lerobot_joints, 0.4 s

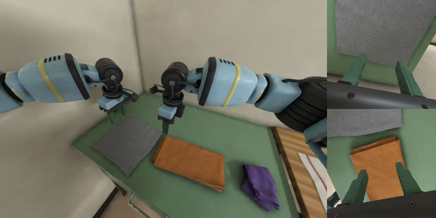R joints 125 17 -90 90 -82 88 10, 507 -20 995, 2 7 -100, 90 -44 -1, 51. L joints 130 34 -98 90 -85 93 -62, 561 202 993, 5 12 -99, -89 45 1, 53. Torso joints 404. Base. Head 0 38. Camera 201 0 1322, 79 0 -62, 0 -100 0
{"right_j1.pos": 125.4, "right_j2.pos": 16.8, "right_j3.pos": -90.0, "right_j4.pos": 90.3, "right_j5.pos": -81.9, "right_j6.pos": 88.4, "right_j7.pos": 9.7, "right_grip.pos": 46, "left_j1.pos": 130.0, "left_j2.pos": 33.6, "left_j3.pos": -98.4, "left_j4.pos": 89.6, "left_j5.pos": -85.4, "left_j6.pos": 93.2, "left_j7.pos": -62.0, "left_grip.pos": 48, "t1.pos": 404.4, "forward.pos": 0.0, "left.pos": 0.0, "turn_left.pos": 0.0, "pan.pos": 0.1, "tilt.pos": 38.1}

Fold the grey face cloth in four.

{"right_j1.pos": 120.7, "right_j2.pos": 9.6, "right_j3.pos": -91.3, "right_j4.pos": 76.2, "right_j5.pos": -86.3, "right_j6.pos": 82.5, "right_j7.pos": 6.0, "right_grip.pos": 46, "left_j1.pos": 124.8, "left_j2.pos": 22.9, "left_j3.pos": -101.1, "left_j4.pos": 65.5, "left_j5.pos": -92.9, "left_j6.pos": 88.9, "left_j7.pos": -78.0, "left_grip.pos": 48, "t1.pos": 404.2, "forward.pos": 0.1, "left.pos": -0.1, "turn_left.pos": 0.0, "pan.pos": 0.1, "tilt.pos": 38.1}
